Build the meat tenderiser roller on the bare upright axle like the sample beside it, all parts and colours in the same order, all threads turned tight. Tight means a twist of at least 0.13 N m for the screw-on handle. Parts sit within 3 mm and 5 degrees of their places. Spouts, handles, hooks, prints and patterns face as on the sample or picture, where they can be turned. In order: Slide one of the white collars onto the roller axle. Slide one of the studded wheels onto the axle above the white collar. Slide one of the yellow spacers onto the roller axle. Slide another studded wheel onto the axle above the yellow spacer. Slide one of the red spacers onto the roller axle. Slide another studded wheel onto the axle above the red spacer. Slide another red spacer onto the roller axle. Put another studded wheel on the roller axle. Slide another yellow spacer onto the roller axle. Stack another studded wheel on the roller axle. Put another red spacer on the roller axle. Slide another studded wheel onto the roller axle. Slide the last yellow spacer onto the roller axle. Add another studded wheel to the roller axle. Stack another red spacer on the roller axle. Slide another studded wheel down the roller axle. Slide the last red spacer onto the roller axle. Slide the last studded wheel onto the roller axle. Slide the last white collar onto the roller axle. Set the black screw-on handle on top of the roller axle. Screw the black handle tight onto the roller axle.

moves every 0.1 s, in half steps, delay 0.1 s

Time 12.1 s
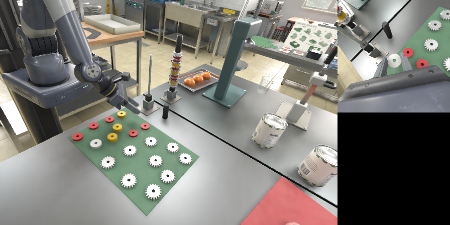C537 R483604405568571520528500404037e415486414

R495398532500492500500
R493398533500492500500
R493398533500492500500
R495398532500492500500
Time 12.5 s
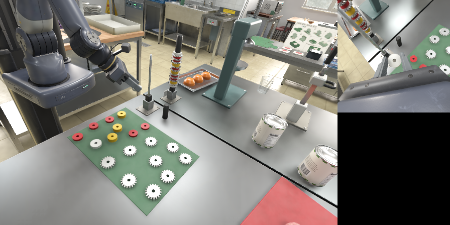C537 R482582412567571524534499406037e398476429

R496400537502492499500
R500400538502492499500
R507410535
R513424533
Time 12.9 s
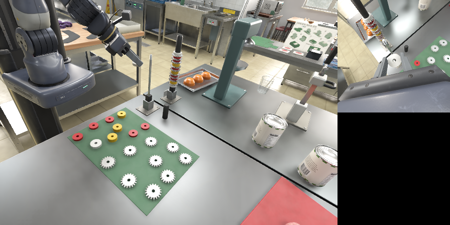C537 R482561420565571527539499408037e383473439

R514448524
R512470516
R508486507
hold
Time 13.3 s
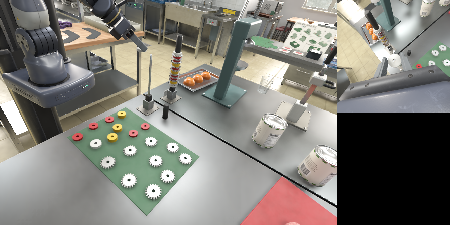C537 R485553424565571528539500408037e380472442

hold
hold
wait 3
R517500505
R532502511500498500500
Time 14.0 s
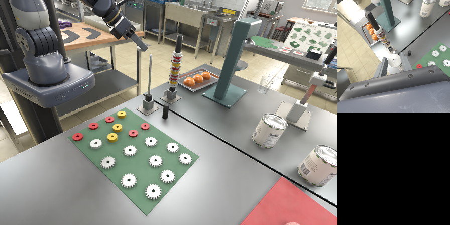C537 R486553424565570528539500408037e381472441

R538508513
R534514511
R521516507
R507516502
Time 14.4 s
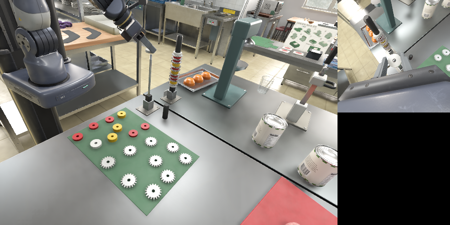C537 R493556427565571528540500408037e387473439

R497514500
R496510498
R499506498
hold
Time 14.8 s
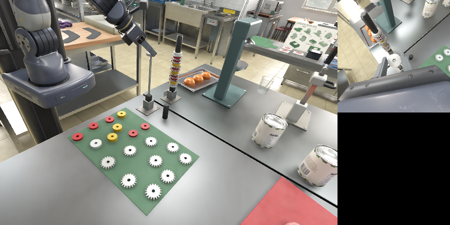C537 R493559427565571528540500408037e388473438

hold
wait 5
R497498500
hold
R497498500
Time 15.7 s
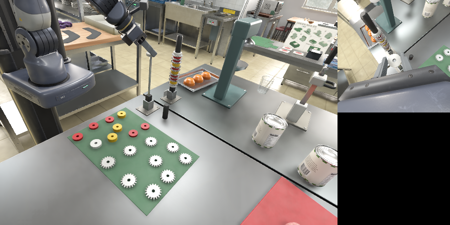C537 R493558427565571528540500408037e388473438

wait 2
R499514498
R499534498
R499564498
R499588498
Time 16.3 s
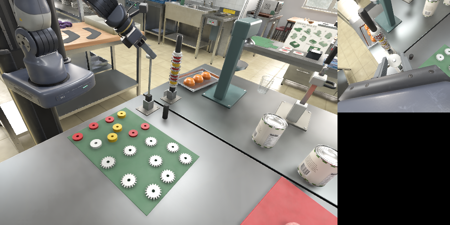C537 R493563427565570528540500408037e392474436

R500600500
R499602498
R497602500
R497600500
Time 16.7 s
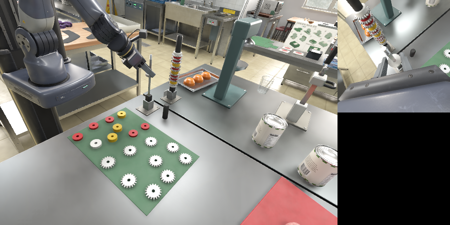C537 R493586427565570528540500408037e408479430

R497580500
R497560500
R500534500
R500516500500500500510
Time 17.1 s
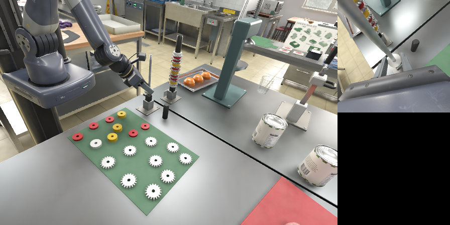C537 R493602427565570528540500408037e420485425

hold
R497500500
hold
hold
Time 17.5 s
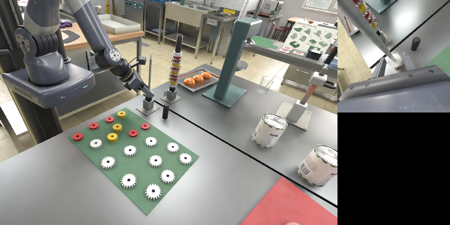C537 R493603427565570528540500408047e421486424

hold
R485492494
R473486488
R466484483
R471488477
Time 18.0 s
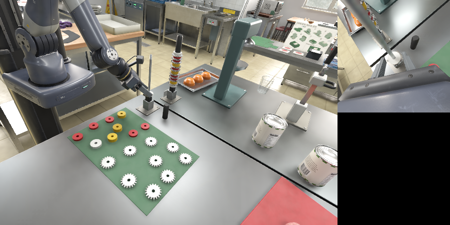C537 R490601425565570528540500408047e417484424

R482494455
R495502433500500500508
R510514413
R519524405500500500507
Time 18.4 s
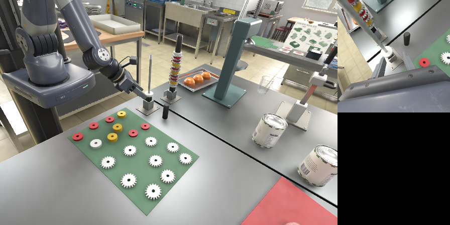C537 R487601414565570528540500408055e416486417

R525530403
R529532405
R532534405
R533532407
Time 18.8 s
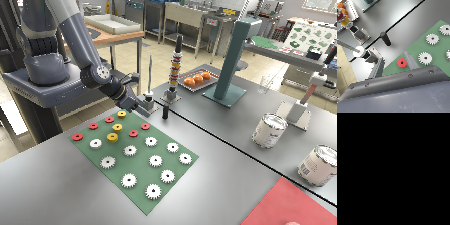C537 R493608393565570529540500408058e422495403

R529526418
R524522430
R517518451
R510514474
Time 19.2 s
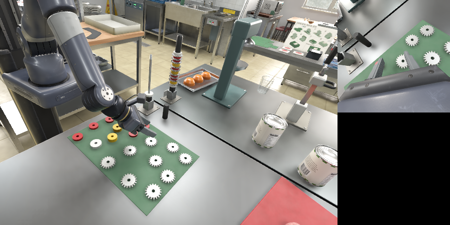C537 R499614376565570529540500408058e426505393

R503508490
R499502498
hold
hold
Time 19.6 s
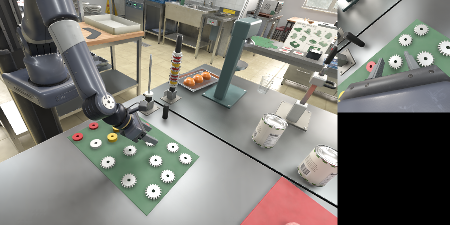C537 R500615373565570528540500408058e427506392

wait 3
R498498501
hold
hold
R500512503
R500526503
R500528503
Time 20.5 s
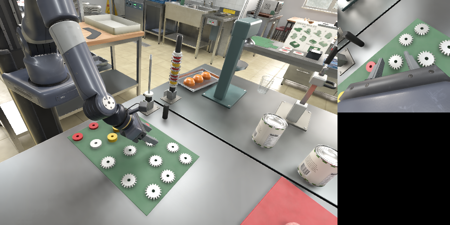C537 R500618374565570528540500408058e428508392

R498524501
R498512501
R498504501
hold
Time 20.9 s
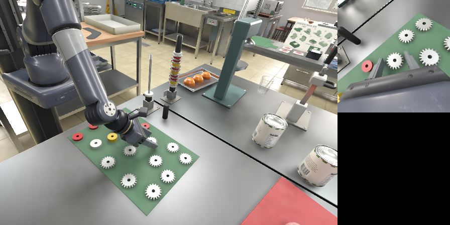C537 R500622374565570528540500408058e429510391

R498498501500500500486
hold
hold
hold
hold
